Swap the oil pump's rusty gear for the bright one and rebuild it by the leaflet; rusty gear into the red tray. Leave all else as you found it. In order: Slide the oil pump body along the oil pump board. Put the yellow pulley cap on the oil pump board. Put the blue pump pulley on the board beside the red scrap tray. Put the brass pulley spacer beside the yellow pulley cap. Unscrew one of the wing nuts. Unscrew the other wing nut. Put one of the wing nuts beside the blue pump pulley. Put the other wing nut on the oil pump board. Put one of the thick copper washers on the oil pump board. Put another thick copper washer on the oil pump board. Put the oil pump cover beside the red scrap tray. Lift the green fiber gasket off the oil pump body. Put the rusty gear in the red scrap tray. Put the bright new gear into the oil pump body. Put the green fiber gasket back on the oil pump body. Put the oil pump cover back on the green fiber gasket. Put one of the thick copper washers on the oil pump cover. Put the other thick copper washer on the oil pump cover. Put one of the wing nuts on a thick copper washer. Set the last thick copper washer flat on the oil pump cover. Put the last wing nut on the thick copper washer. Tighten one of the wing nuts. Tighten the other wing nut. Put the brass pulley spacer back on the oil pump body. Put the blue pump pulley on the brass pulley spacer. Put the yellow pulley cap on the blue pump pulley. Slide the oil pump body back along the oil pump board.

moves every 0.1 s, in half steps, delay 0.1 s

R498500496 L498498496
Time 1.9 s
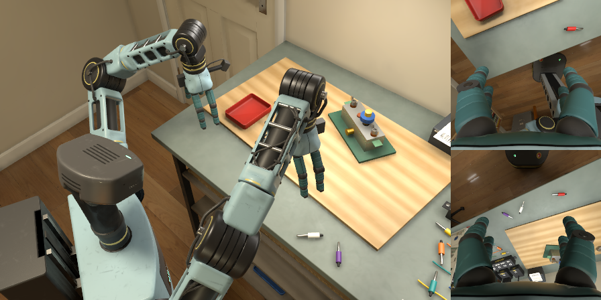C549 R520692398500600500464500593111t519434631i519566631m481566631r481434631e482668339 L462705466500600500536500407112t519566631i519434631m481434631r481566631e397686481

R498494496 L498494496
R498484496e501486502 L498482496e502484499
R498466496e501468502 L499466498e500466500
R498450496e501454502 L499450498e502450499
R498436496e499454512 L498436496e504442498
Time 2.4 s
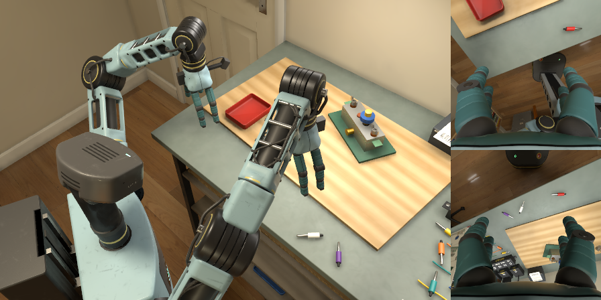C549 R520689398500600500464500593111t519434631i519566631m481566631r481434631e482666339 L462702466500600500536500407112t519566631i519434631m481434631r481566631e397683481

R498434496e500454513 L498434496e504442498
R498440496e500452509 L498440496e504444498
R498448496e502450504 L499446498e502448499
R498448496e501450502 L498446496e502448499
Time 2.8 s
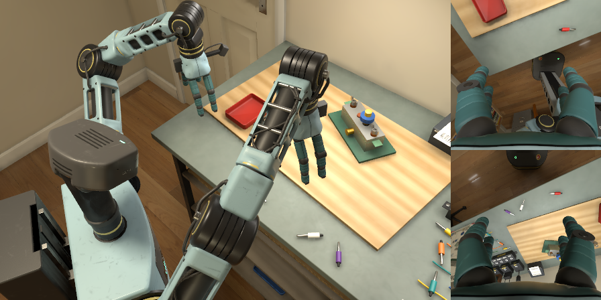C549 R520678398500600500464500593111t519434631i519566631m481566631r481434631e482657340 L462692466500600500536500407112t519566631i519434631m481434631r481566631e397674480

R498448496e501450502 L498446496e500448500
R498448496e501450502 L498448496e500448500
R498450496e501450502 L498448496e500448500
R498456496e503448496 L499456498e499452503
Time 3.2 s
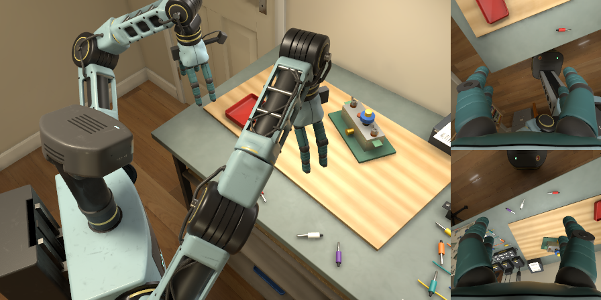C549 R520669398500600500464500593111t519434631i519566631m481566631r481434631e482646340 L462682466500600500536500407112t519566631i519434631m481434631r481566631e397663480

R498470496e503454492 L499468498e499464503
R498484496
L498494496
hold
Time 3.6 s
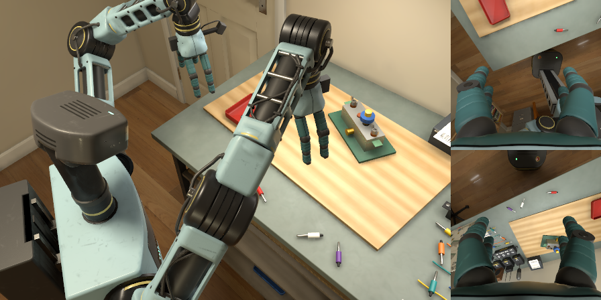C549 R520664398500600500464500593111t519434631i519566631m481566631r481434631e483640339 L462677466500600500536500407112t519566631i519434631m481434631r481566631e396658481

hold
hold
B501500505
B504501515
B507502526
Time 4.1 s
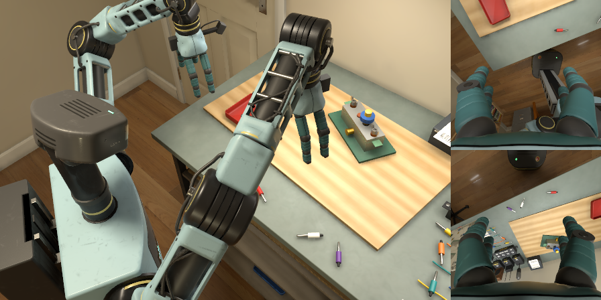C549 R520664399500600500464500593111t519434631i519566631m481566631r481434631e483640339 L462677466500600500536500407112t519566631i519434631m481434631r481566631e396658481

B510502536
B513502545
B516503554
B517504562
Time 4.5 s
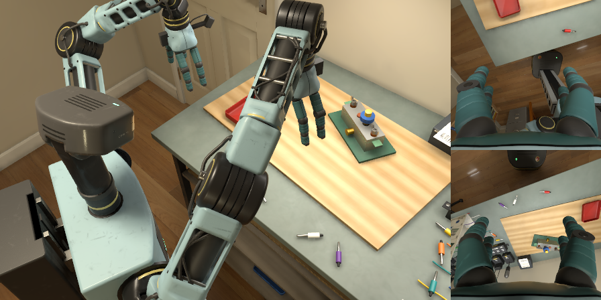C549 R518664412500600500455500589111t519434631i519566631m481566631r481434631e488640349 L454677473500600500545500411112t519566631i519434631m481434631r481566631e387658481

B519505568
B520505573
B521505577
B522506580
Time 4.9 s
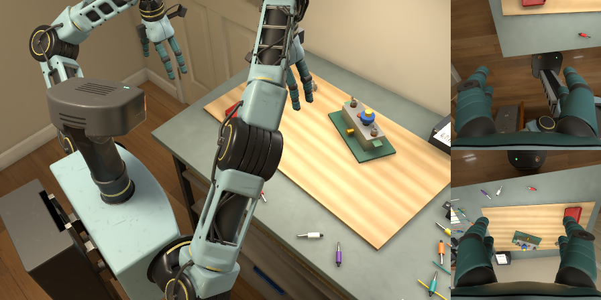C549 R513664438500600500438500578111t519434631i519566631m481566631r481434631e495640370 L437677485500600500562500422112t519566631i519434631m481434631r481566631e370658479

B523506581
B522506581
B521505579
B521505575
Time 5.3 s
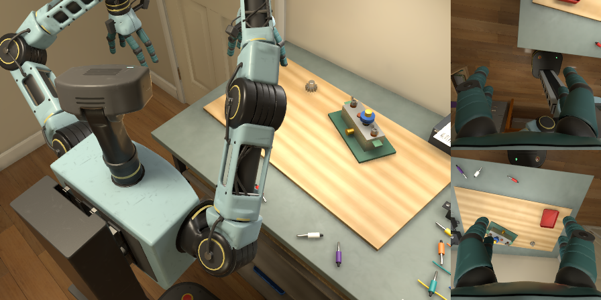C549 R499664466500600500421500561111t519434631i519566631m481566631r481434631e498640396 L415677494500600500579500439112t519566631i519434631m481434631r481566631e351658472

B520505570
B518504564
B515503557
B513503548
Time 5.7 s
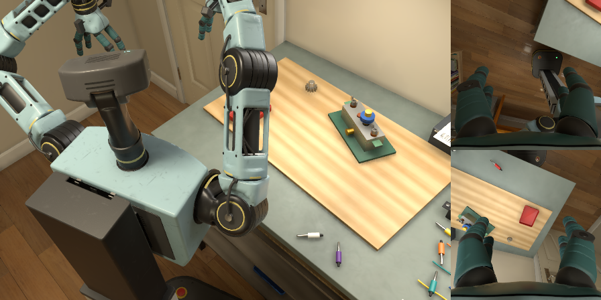C549 R481664488500600500410500543111t519434631i519566631m481566631r481434631e495640419 L393677498500600500590500457112t519566631i519434631m481434631r481566631e335658463

B511503539
B508502529
B505501519
B503500509
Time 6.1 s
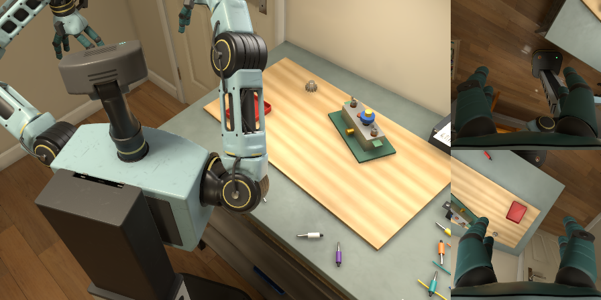C549 R469664499500600500405500532111t519434631i519566631m481566631r481434631e491640432 L380677497500600500595500468112t519566631i519434631m481434631r481566631e327658456

hold
hold
hold
hold
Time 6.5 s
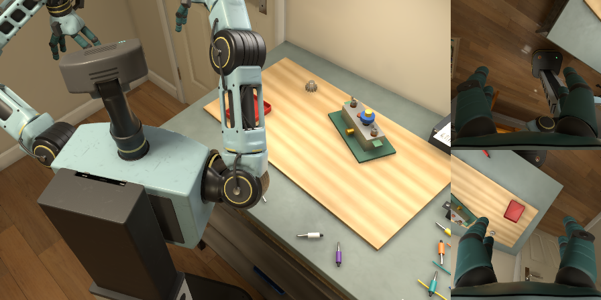C549 R468664500500600500405500530111t519434631i519566631m481566631r481434631e491640434 L379677497500600500595500469112t519566631i519434631m481434631r481566631e326658455

hold
R502500499502502499500
R505504504504504500500
R507508514509510500500
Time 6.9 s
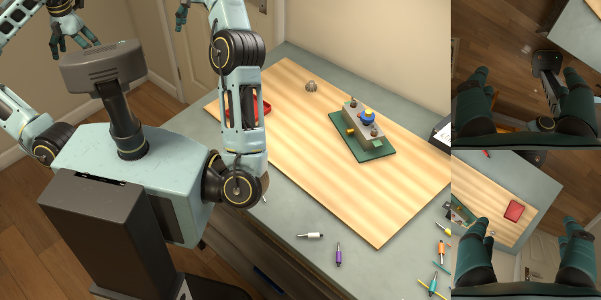C549 R467664500500600500405500531111t519434631i519566631m481566631r481434631e491640434 L379677497500600500595500469112t519566631i519434631m481434631r481566631e326658455

R508514529516516501500
R511516544525524501500
R515520555532530501500e523498497
R520520566539538502500e531498495
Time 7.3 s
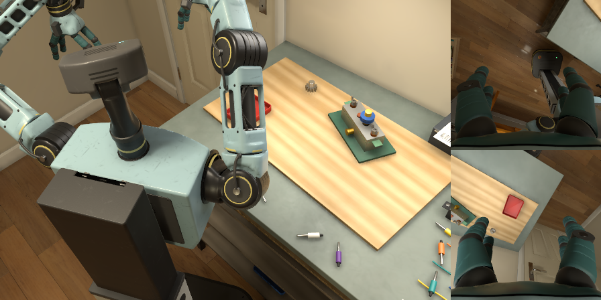C549 R468666505500600508408498538111t519434631i519566631m481566631r481434631e492640433 L379677497500600500595500469112t519566631i519434631m481434631r481566631e326658455

R529516578548546507500e537498492
R541510589556552512500e543496487
R558500596564560519500e552494482
R575490599572566526500e560492476
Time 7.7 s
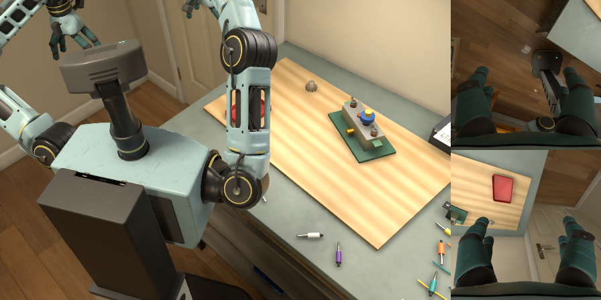C549 R473669519503595532420483558111t519434631i519566631m481566631r481434631e497640432 L379677497500600500595500469112t519566631i519434631m481434631r481566631e326658455

R587480595577568537500e568492470
R591472586582562550500e573496463
R584468572582550564500e579498457
R567468551580536578500e582504454
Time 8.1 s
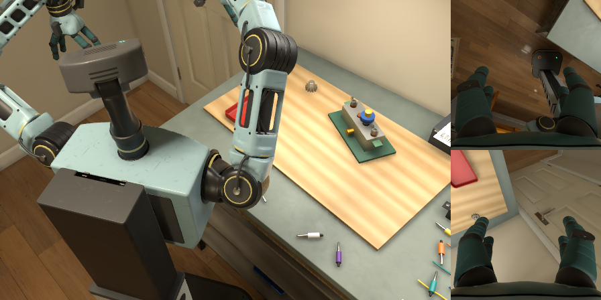C549 R486667536506575566453444568111t519434631i519566631m481566631r481434631e508638428 L379677497500600500595500469112t519566631i519434631m481434631r481566631e326658455

R541470528573518590500e583508451
R514472502565496597500e584514448
R495462478562468585500e581522452
R492442466566444545500e575530462
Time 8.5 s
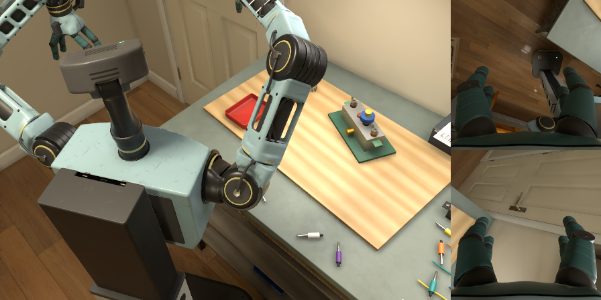C549 R494661545491539592500408539111t519434631i519566631m481566631r481434631e521639420 L379677497500600500595500469112t519566631i519434631m481434631r481566631e326658455

R500430464570436487500e562536477
R511442465574436438500e552538491
R521472462572442407500e540536500
R530510458564446393500e535536502
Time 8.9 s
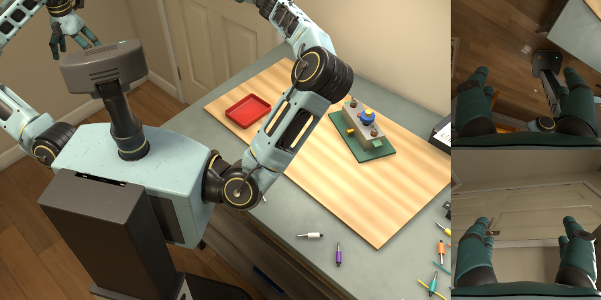C549 R493649540458502591499400502111t519434631i519566631m481566631r481434631e532644415 L379677497500600500595500469112t519566631i519434631m481434631r481566631e326658455

R542550451552448386500e532536501
R560588447537450384500e530534502
R584618444521452384500e528534502
R607642441505456387500e525532501
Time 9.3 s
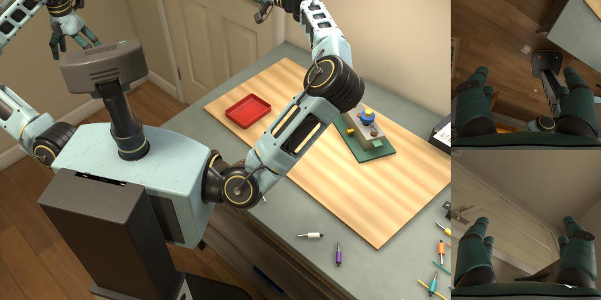C549 R499655532434509575446425462111t519434631i519566631m481566631r481434631e538650414 L379677497500600500595500469112t519566631i519434631m481434631r481566631e326658455

R630654433492460392500e522532500
R649656426480466396500e521528501
R664650416470470403500e518528500
R673636409462476412500e516526501
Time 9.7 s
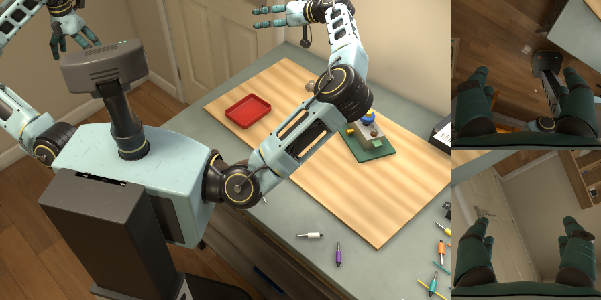C549 R519680522437551559423468445111t519434631i519566631m481566631r481434631e543655413 L379677497500600500595500469112t519566631i519434631m481434631r481566631e326658455

R676620401456482419500e514524502
R670600397452486428500e510520502
R659580394452490437500e510518502
R642562396452494446500e508516503
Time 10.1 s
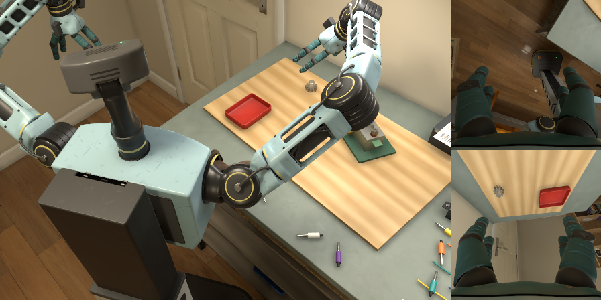C549 R552704504468588534422495438111t519434631i519566631m481566631r481434631e547661412 L379677497500600500595500469112t519566631i519434631m481434631r481566631e326658455

R625544402457498455500e507514501
R603532411460500462500e505512502
R583520426467502470500e504510503
R562512441473502478500e502508504
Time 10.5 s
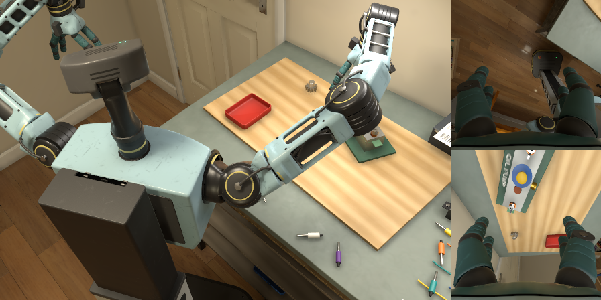C549 R572712489489598513422499438111t519434631i519566631m481566631r481434631e548662411 L379677497500600500595500469112t519566631i519434631m481434631r481566631e326658455

R542506458481502485500e500506504
R523502475488500490500
R510500488495500494500
hold
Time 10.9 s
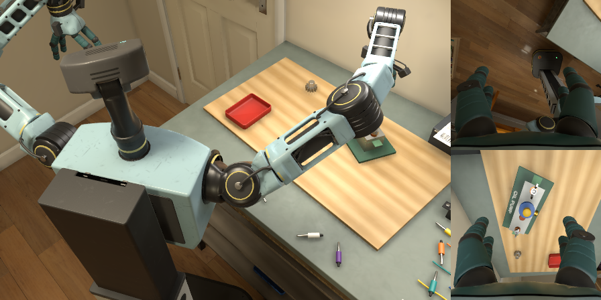C549 R581714481499600501421499438111t519434631i519566631m481566631r481434631e549664411 L379677497500600500595500469112t519566631i519434631m481434631r481566631e326658455

hold
hold
R498500496
R499502498500502500500t500506500i500494500m500494500r500506500
R496510502500510500500t500512500i500488500m500488500r500512500
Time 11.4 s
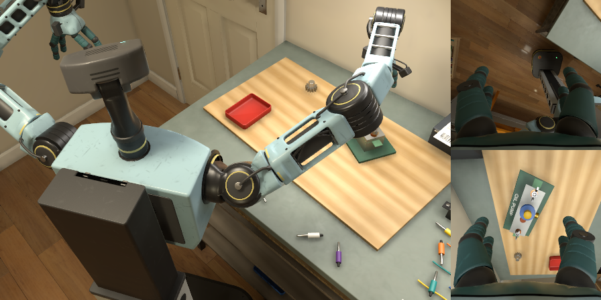C549 R581714481500600500421500438111t519434631i519566631m481566631r481434631e549663411 L379677497500600500595500469112t519566631i519434631m481434631r481566631e326658455

R495522507500520500500t500512500i500488500m500488500r500512500e505518509
R493534513500530500500t500511500i500489500m500489500r500511500e506526512
R495540516500536500500e507532514
R495540516500536500500t500509501i500487501m500487501r500513501e506530515
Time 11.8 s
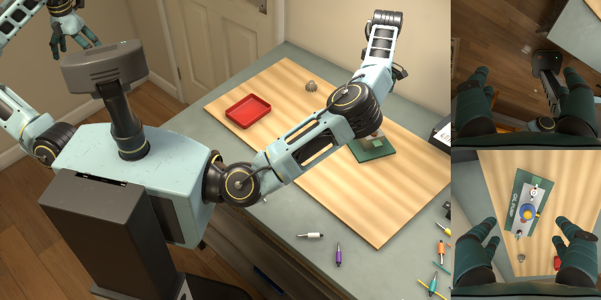C549 R581717482500600500416500446089t519448631i519553631m481553631r481447631e549666412 L379677497500600500595500469112t519566631i519434631m481434631r481566631e326658455

R496536513500534500500t500503500i500497500m500497500r500503500e504528512
R496524506500532500500t500500499e505524509
R496510502502532499500t500512499i500482499m500482499r500518499e507520505
R497502499502522499500t500500499i500500499m500500499r500501499
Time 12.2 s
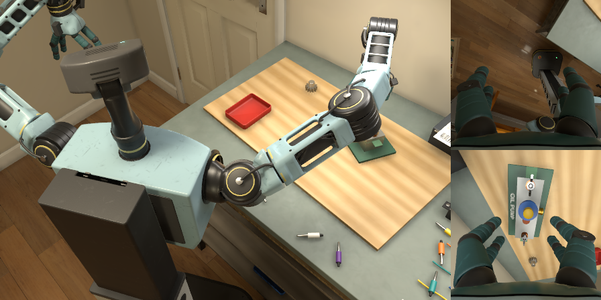C549 R580723485500600499406500465077t519453631i519547632m481546632r481453632e550670414 L379677497500600500595500469112t519566631i519434631m481434631r481566631e326658455

Rt500498500
R499498498501504502500i500508499
R499498498
Rr500498500
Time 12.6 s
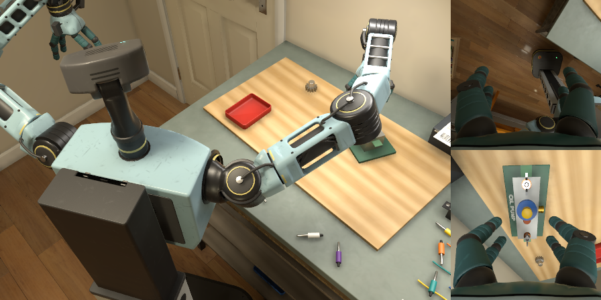C549 R580724485500600500403500474074t519455631i519545631m481545631r481456631e551672414 L379677497500600500595500469112t519566631i519434631m481434631r481566631e326658455

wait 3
R498498496
hold
R498498496
R498498496
hold
hold
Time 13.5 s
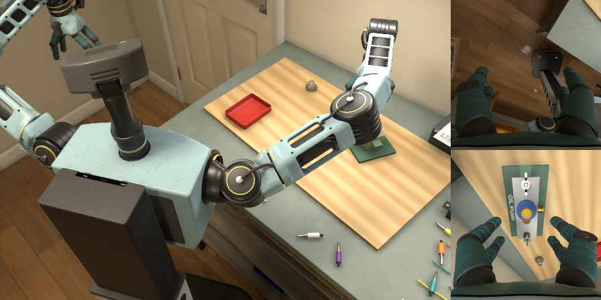C549 R580724485500600500403500474075t519454631i519546631m481546631r481454631e551672414 L379677497500600500595500469112t519566631i519434631m481434631r481566631e326658455

R498512496
R497526495
R497548495499498498500
R497562495e510532493
R498572496
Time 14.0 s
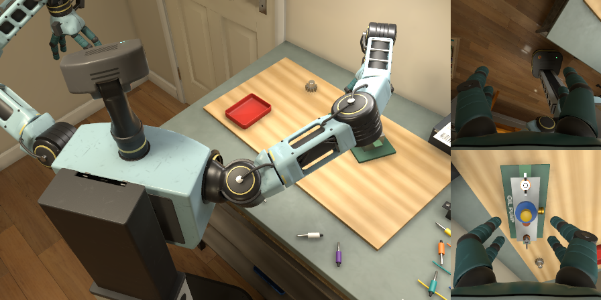C549 R580728484500600500403500474075t519454631i519546631m481546631r481454631e552673413 L379677497500600500595500469112t519566631i519434631m481434631r481566631e326658455

R498574496
R498574496
R498568496
R498554496
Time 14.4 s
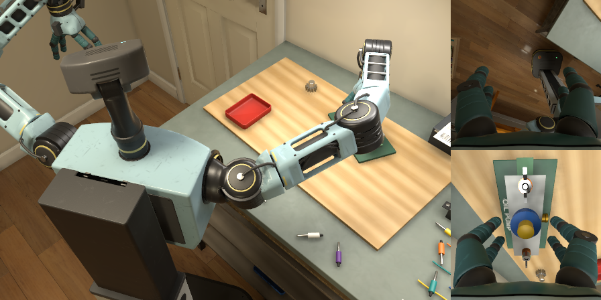C549 R579740484500600499404500473075t519454631i519546631m481546631r481454631e553679412 L379677497500600500595500469112t519566631i519434631m481434631r481566631e326658455

R499540498
R499522498
R499510498502500499500
hold
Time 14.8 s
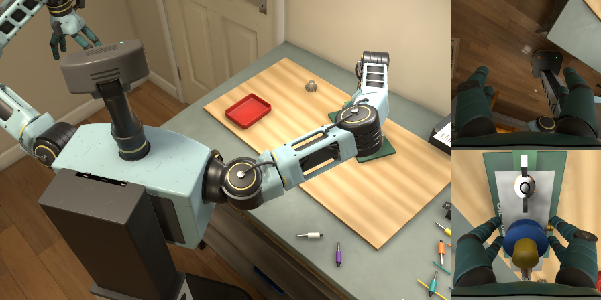C549 R580748484500600499404500473075t519454631i519546631m481546631r481454631e554682413 L379677497500600500595500469112t519566631i519434631m481434631r481566631e326658455

Rt500506500i500493500m500493500r500506500
Rt500512500i500487500m500487500r500512500
Rt500512500i500487500m500487500r500512500
Rt500512500i500488500m500488500r500512500
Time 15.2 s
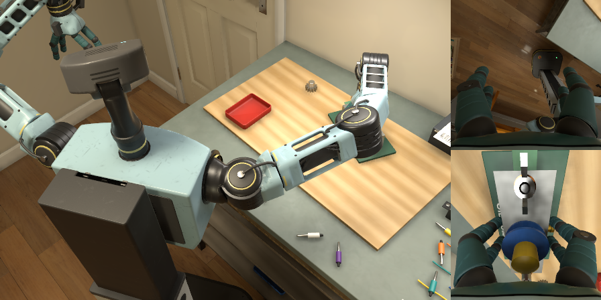C549 R580749484501600500404501473064t519460631i519540631m481541631r481459631e554682412 L379677497500600500595500469112t519566631i519434631m481434631r481566631e326658455

Rt500505499i500491499m500491499r500509499
Rt500518496i500472493m500472493r500527493
Rt500530490i500455482m500455482r500543482
Rt500532488i500452477m500452477r500547478
R499496498m500452478r500546479
R499490498t500531489
R498482496
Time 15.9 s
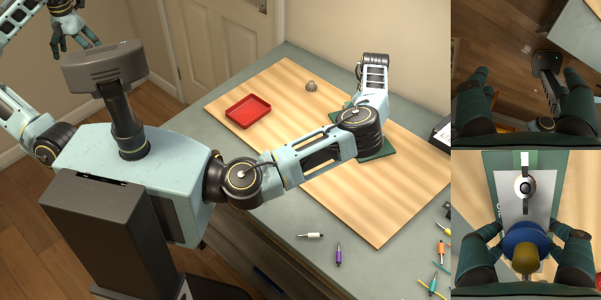C549 R580749484500600500404500473051t519467630i519534631m481534631r481467631e554682413 L379677497500600500595500469112t519566631i519434631m481434631r481566631e326658455

R496476497
R493470495
R479468486502496499500
R464468474502490499500
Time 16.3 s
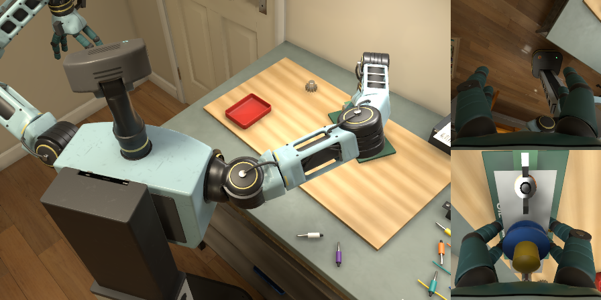C549 R580749484500600500404500473051t519467630i519534631m481534631r481467631e554682412 L380677498500600500595500469112t519566631i519434631m481434631r481566631e326658455

R447468462502486499500
R434470455500484500500
R432470454500484500500
R433470458500484500500
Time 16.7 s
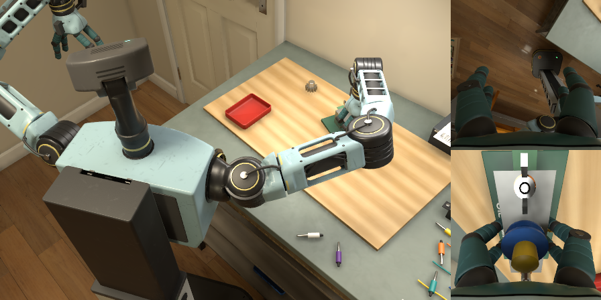C549 R573749478500600500406500466051t519466630i519533631m481533631r481466631e556681404 L380677497500600500595500469112t519566631i519434631m481434631r481566631e326659455

R439472459500484500500
R441472460500484500500
R441472459500484500500
R438472458500484500500
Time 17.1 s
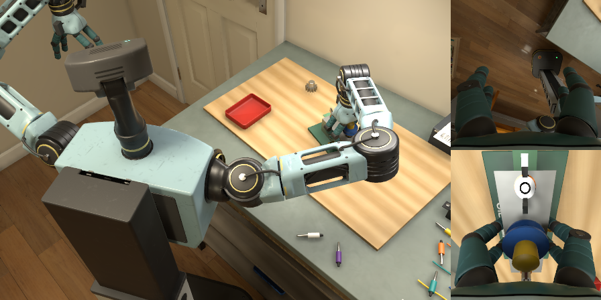C549 R563748472500600500409500458051t519466630i519533631m481534631r481466631e558682396 L380677498500600499595500469112t519566631i519434631m481434631r481566631e326659455

R437472456500484500500
R438472458500484500500
R441450459500484500500
R442450462500484500500
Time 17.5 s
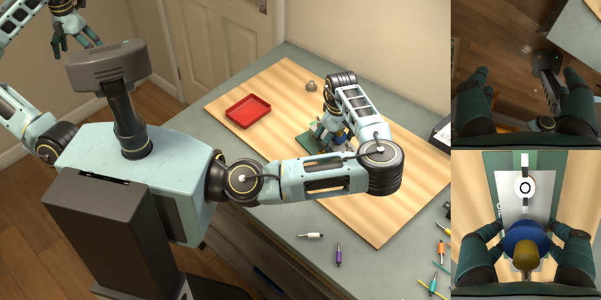C549 R554748465501600500414501449051t519467630i519534631m481534631r481466631e559684389 L380677497500600500595500469112t519566631i519434631m481434631r481566631e326659455

R449458466500486500500
R459476472498490501500
R468492478
R481498485498496501500
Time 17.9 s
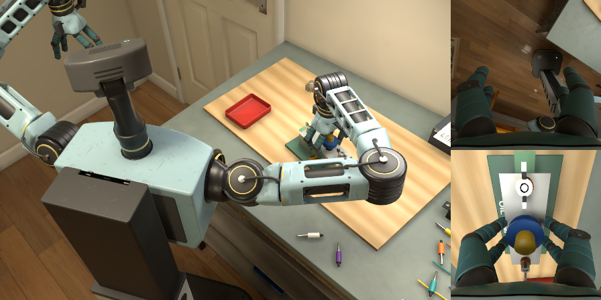C549 R547744460501600500418501443051t519466630i519533631m481533631r481466631e559686384 L380677497500600499595500469112t519566631i519434631m481434631r481566631e326658455

R487502489
R489530492t500525493i500463486m500463486r500538486
R491532491t500509499i500487498m500487498r500514498
R492530493498500501500t500499500i500502500m500502500r500500501
